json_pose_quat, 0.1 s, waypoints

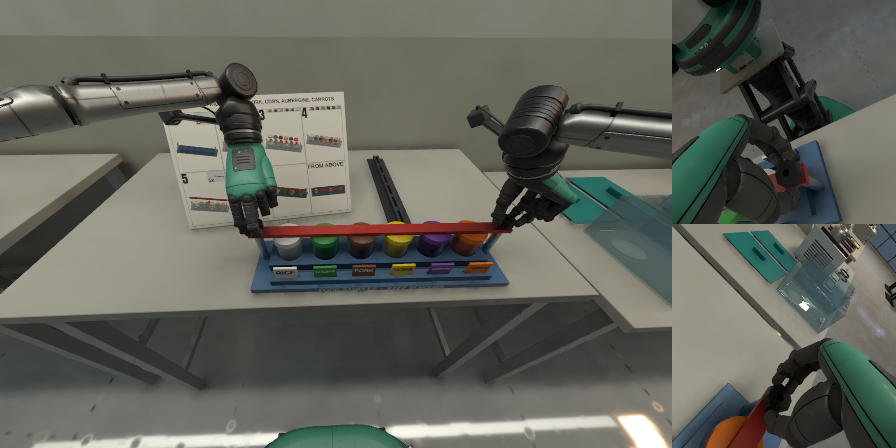R 466 -353 119, -1 0 -100, 20 -98 0, 27, tips 17 26 124, 25 68 126, 6 67 126, -10 43 56, -22 41 51. L 474 139 121, 1 1 -100, 98 20 1, 27, tips 13 -27 124, 26 -67 126, 7 -71 126, -10 -43 56, -22 -41 51. Base. Head -2 34. Camera 159 -3 413, 72 -3 -69, -4 -100 1
{"right": {"position": [0.466, -0.353, 0.119], "rotation": [0.000, 0.995, 0.100, -0.004], "gripper": 0.027, "thumb": [0.017, 0.026, 0.124], "index": [0.025, 0.068, 0.126], "middle": [0.006, 0.067, 0.126], "ring": [-0.010, 0.043, 0.056], "little": [-0.022, 0.041, 0.051]}, "left": {"position": [0.474, 0.139, 0.121], "rotation": [0.000, 0.633, 0.774, 0.005], "gripper": 0.027, "thumb": [0.013, -0.027, 0.124], "index": [0.026, -0.067, 0.126], "middle": [0.007, -0.071, 0.126], "ring": [-0.010, -0.043, 0.056], "little": [-0.022, -0.041, 0.051]}, "base": [0.000, 0.000, 0.000], "head": [-0.040, 0.602]}

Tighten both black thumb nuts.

{"right": {"position": [0.467, -0.352, 0.118], "rotation": [0.002, 0.909, 0.417, -0.002], "gripper": 0.046, "thumb": [0.015, 0.016, 0.124], "index": [0.024, 0.077, 0.126], "middle": [0.006, 0.077, 0.126], "ring": [-0.010, 0.040, 0.060], "little": [-0.021, 0.040, 0.054]}, "left": {"position": [0.473, 0.138, 0.121], "rotation": [0.001, 0.334, 0.942, 0.002], "gripper": 0.046, "thumb": [0.014, -0.017, 0.124], "index": [0.025, -0.078, 0.125], "middle": [0.006, -0.080, 0.125], "ring": [-0.010, -0.041, 0.061], "little": [-0.022, -0.040, 0.055]}, "head": [-0.038, 0.600]}
